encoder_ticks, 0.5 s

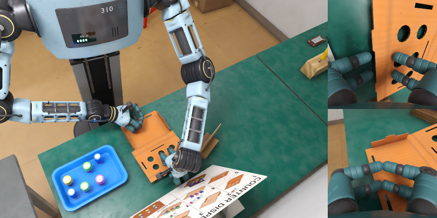R joints 20 31 -88 104 19 -17 94, 236 112 17, 13 84 -53, 99 -16 0, 0, tips 19 -6 108, 19 7 108, -19 6 106, -19 -7 106. L joints 44 18 -57 60 -125 91 -137, 470 143 8, -26 -4 -96, -95 -18 26, 32, tips 19 24 109, 19 -24 109, -19 -23 109, -19 24 109. Torso joints 767. Base. Camera 749 -89 974, -47 27 -84, 37 92 9
2278,2402,1044,3227,2263,1860,3115,0,19,-6,108,19,7,108,-19,6,106,-19,-7,106,2548,2248,1403,2727,631,3087,485,32,19,24,109,19,-24,109,-19,-23,109,-19,24,109,767,0,0,2048

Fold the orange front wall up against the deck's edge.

2277,2398,1039,3201,2264,1883,3112,0,19,-4,108,19,5,107,-19,5,107,-19,-5,108,2488,2308,1392,2876,567,3040,562,32,19,24,109,19,-24,109,-19,-23,109,-19,24,109,766,0,0,2048
